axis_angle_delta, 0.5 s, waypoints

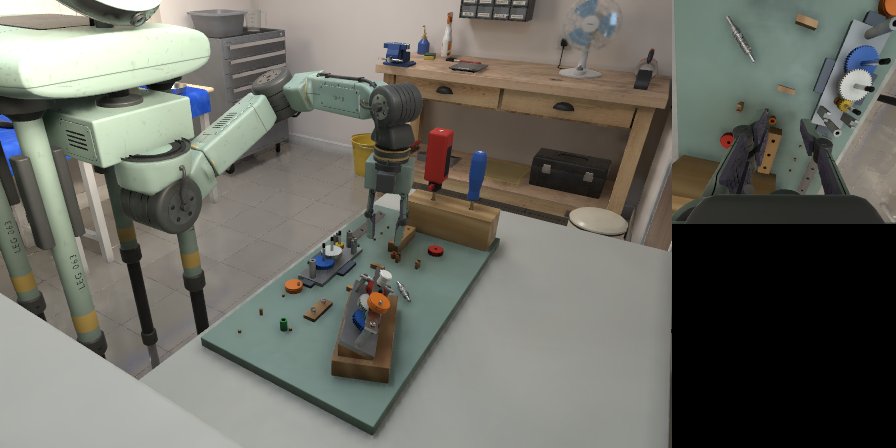R 587 225 934, -1 -1 -100, -96 -28 1, 42. Base. Camera 941 -519 1384, -47 75 -47, 84 54 1

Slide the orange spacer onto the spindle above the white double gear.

position: 2.3 2.2 -3.6; rotation: 0.03 -0.03 1.00 13.6
base: 0.0 0.0 0.0
